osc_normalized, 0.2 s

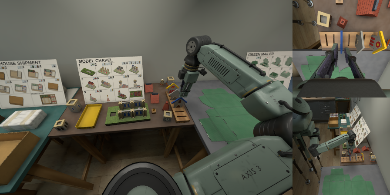R 646 -251 988, 0 0 -100, 100 0 0, 19. Base. Head -5 43. Camera 239 -7 1346, 73 -7 -68, -9 -100 0

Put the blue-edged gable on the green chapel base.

[-0.001, 0.001, -0.008, 0.000, 0.000, 0.000, 0.68, 0.000, 0.000, 0.000, 0.000, 0.000]
